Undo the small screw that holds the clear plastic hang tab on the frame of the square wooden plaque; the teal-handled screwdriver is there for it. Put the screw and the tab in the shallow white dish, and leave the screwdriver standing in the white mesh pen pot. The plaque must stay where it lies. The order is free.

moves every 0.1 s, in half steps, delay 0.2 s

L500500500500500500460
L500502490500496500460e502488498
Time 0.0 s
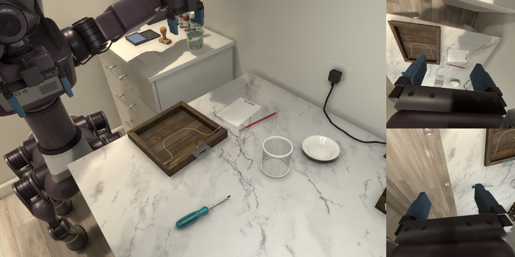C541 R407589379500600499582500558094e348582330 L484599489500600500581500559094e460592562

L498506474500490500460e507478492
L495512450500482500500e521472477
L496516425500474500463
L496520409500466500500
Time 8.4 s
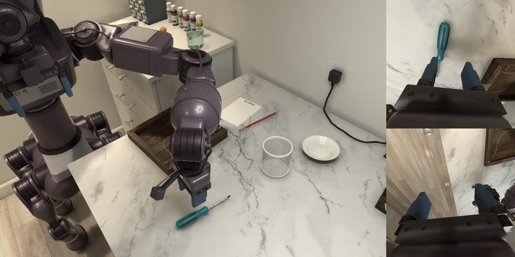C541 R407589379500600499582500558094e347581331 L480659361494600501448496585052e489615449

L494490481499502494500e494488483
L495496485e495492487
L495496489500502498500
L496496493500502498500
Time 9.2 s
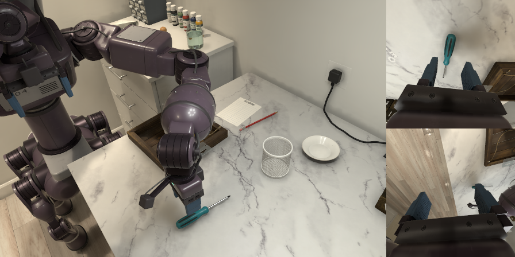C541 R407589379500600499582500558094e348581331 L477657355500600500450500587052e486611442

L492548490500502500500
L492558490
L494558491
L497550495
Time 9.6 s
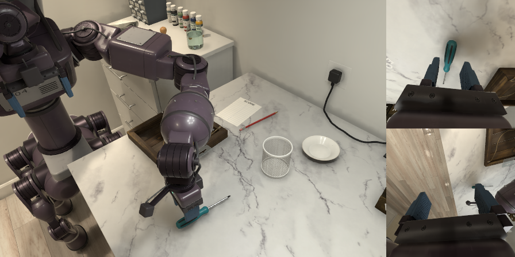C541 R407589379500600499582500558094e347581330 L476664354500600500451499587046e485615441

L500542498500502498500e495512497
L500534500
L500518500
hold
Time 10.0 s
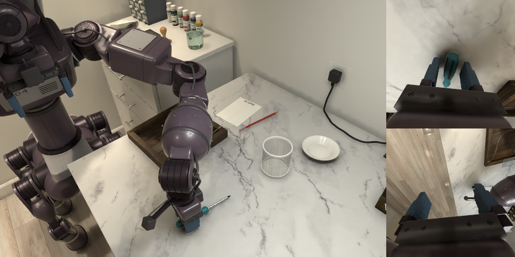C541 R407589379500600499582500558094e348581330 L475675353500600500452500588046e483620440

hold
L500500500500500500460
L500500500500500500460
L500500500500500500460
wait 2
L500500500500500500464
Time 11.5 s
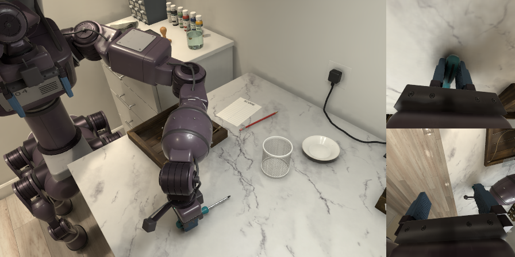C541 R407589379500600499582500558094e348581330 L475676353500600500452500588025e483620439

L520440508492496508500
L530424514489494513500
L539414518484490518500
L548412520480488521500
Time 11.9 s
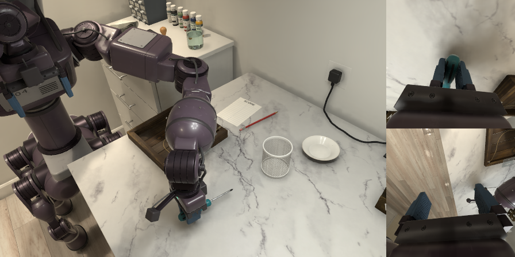C541 R407589379500600499582500558094e348581330 L478667354496600496450502586025e485618442

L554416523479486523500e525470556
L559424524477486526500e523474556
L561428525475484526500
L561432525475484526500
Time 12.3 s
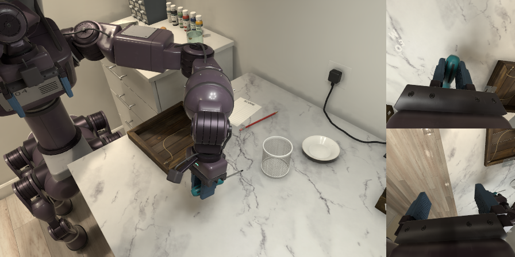C541 R407589379500600499582500558094e347581330 L489649359481596480441505581025e491612453

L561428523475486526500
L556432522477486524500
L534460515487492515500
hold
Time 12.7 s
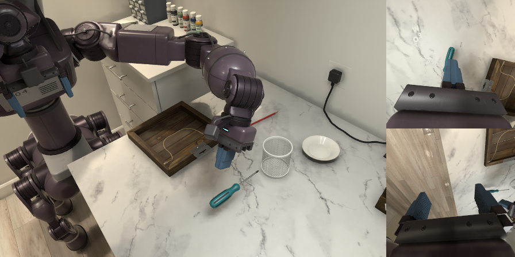C541 R407589379500600499582500558094e348582330 L502633364467585460431507572000e494609464

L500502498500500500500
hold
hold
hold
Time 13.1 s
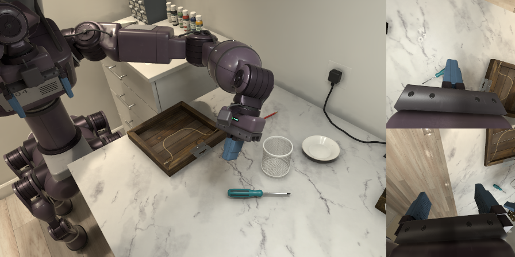C541 R407589379500600499582500558094e348582330 L505630365464582456429506570000e495608467

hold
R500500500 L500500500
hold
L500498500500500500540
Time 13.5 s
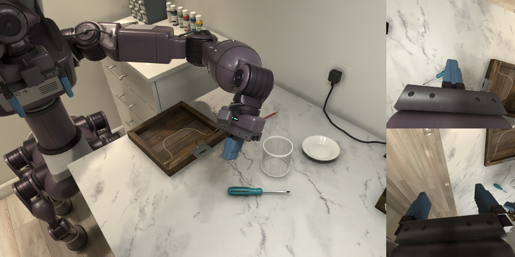C541 R407589379500600499582500558094e348582330 L505630365464582456429507570000e495608467

L502508502501506496540
L503520505506516490540
L504528507509524486540
L506530509511528483531
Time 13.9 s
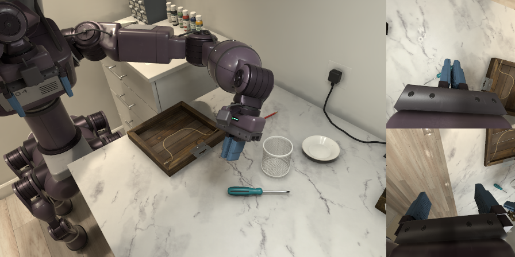C541 R407589379500600499582500558094e348581331 L505631365464583458432508573013e495608467

L508534508512530481500
L508534508512530481500
L508532508512530481500
L506534509512530481500
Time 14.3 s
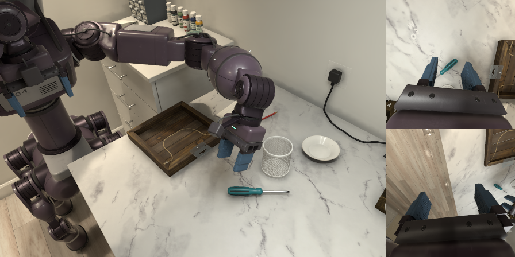C541 R407589379500600499582500558094e348581331 L507638367468591472450509586051e494609463

L508534508512528481500
L508532510512528481500
L508532510512530479500
L508536508510530479500
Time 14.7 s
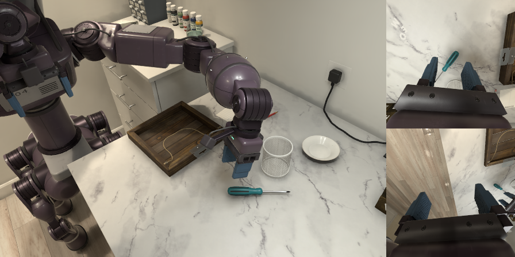C541 R407589379500600499582500558094e348581331 L508645369477596487471506595051e493609459

L510540508508530480500
L512544510508530480500
L512542510506526482500e500502502
L510538506503522485500
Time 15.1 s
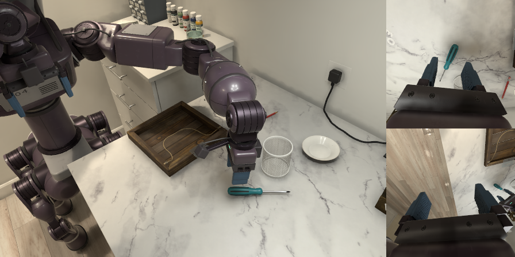C541 R407589379500600499582500558094e348581331 L510653371490599497494502600051e492610457

L507524505502516489500
L503512503
L500502500500500498500
hold
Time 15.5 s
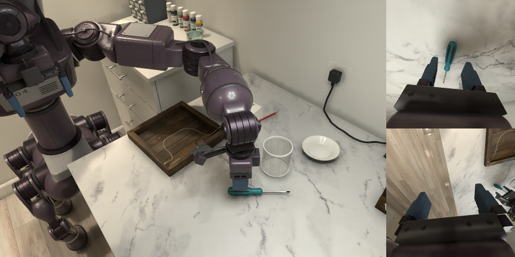C541 R407589379500600499582500558094e348582330 L512660372500600500509500600051e492611457

L500500500500500500494
L500508500
L500520500500502500500
L500532500
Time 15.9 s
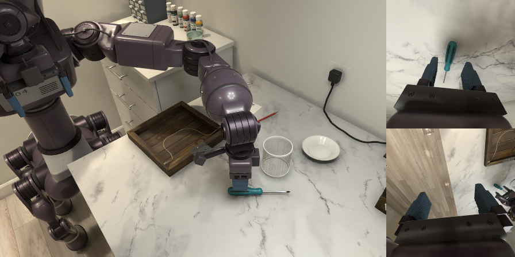C541 R407589379500600499582500558094e348581330 L512660372500600500509500600051e492611458

L502542500500504500500
L502548500
L500546500
L500538500
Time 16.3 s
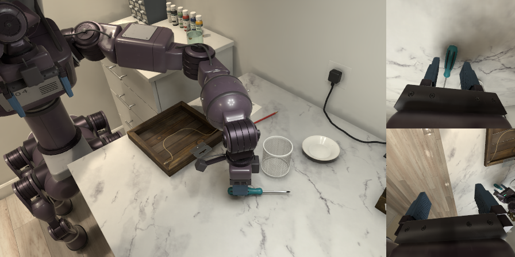C541 R407589379500600499582500558094e348582330 L512668373500600500511500599045e492614457

L500530500
L500520500
L498510500
hold
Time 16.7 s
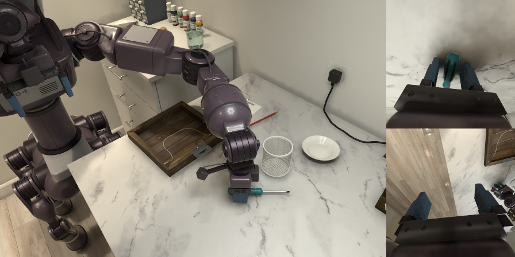C541 R407589379500600499582500558094e348581330 L512676372500600500511500599045e491618456

L500500500500500500460
L500500500500500500460
L500500500500500500460
L500500500
L500500500500500500460
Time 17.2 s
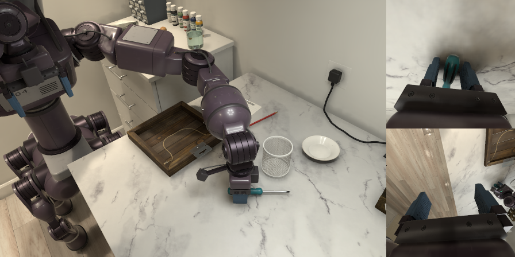C541 R407589379500600499582500558094e348581330 L512676372500600500511500599045e490619456

L500500500500500500473
hold
hold
L500484500498498502500
L502464500497496505500
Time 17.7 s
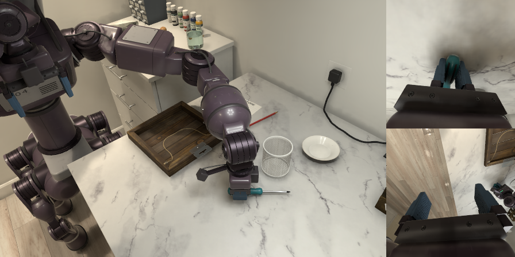C541 R407589379500600499582500558094e348581330 L512676372500600500511500599023e490619457

L504436501497494507500
L505416503496490509500e508460508
L509402502493484514500e508456510
L511400504490480519500e508462510
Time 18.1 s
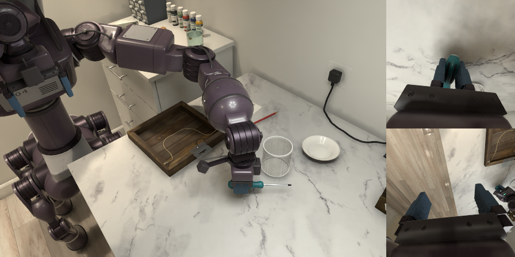C541 R407589379500600499582500558094e348581330 L513667373496600498508502600023e491616458

L513412503489478523500e506472509
L513426503487476525500e508478507
L515436503487474525500
L515444503487474525500
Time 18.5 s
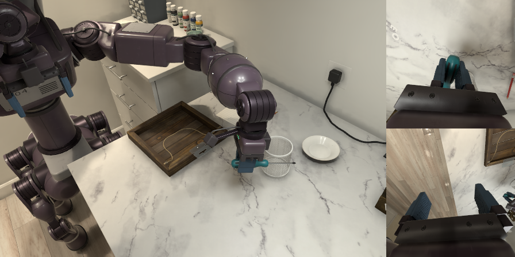C541 R407589379500600499582500558094e347581331 L515647373482598489491509599023e493608460

L515450503488474527500
L515452503488474527500
L515452503487474525500
L515452503487474525500
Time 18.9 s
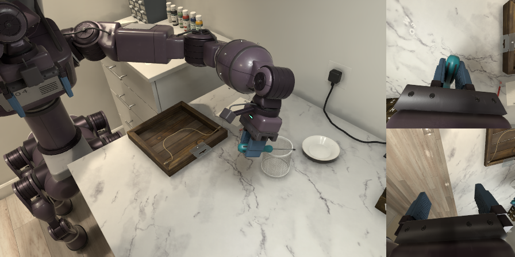C541 R407589379500600499582500558094e348581330 L518635374467591475470514594023e494605462

L517452502487474525500
L517452502487474525500
L517454502487474525500
L517460502487474525500
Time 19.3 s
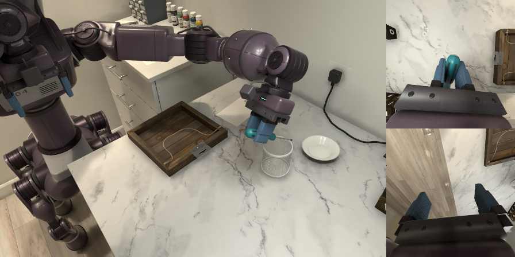C541 R407589379500600499582500558094e348581330 L522624374457581460449515585023e494604464

L519468502487474525500
L519478504487474525500
L521490503487474525500
L523500503487474525500
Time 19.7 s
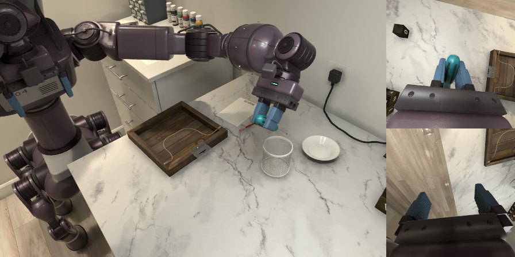C541 R407589379500600499582500558094e348581330 L526616375452567444431510571023e495604467

L523510503487476523500e501516524
L519514504490480521500e501516524
L513508503494488511500
L504504501
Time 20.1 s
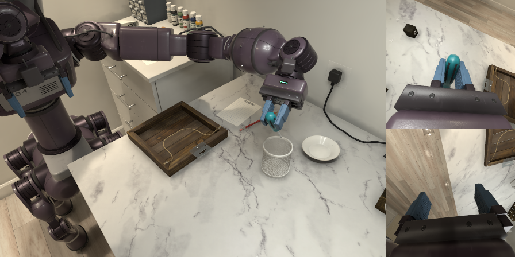C541 R407589379500600499582500558094e348581331 L531617376453553429418502557023e495608472

hold
L498498502500500500500
L500504500
L502518502
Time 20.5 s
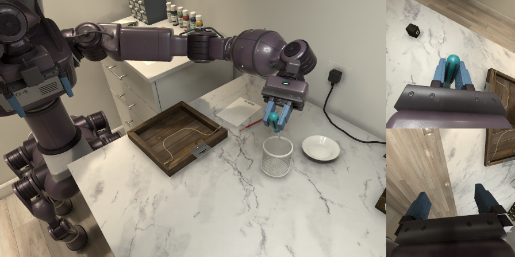C541 R407589379500600499582500558094e348582330 L532617376454550427416500554023e496609473

L506532507
L509554514
L513574520
L513584522
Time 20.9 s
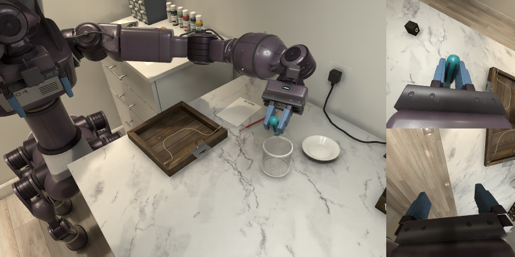C541 R407589379500600499582500558094e348582330 L532622377454550427416500554023e495611474

L513578520
L510560516
L507542513
L504534509
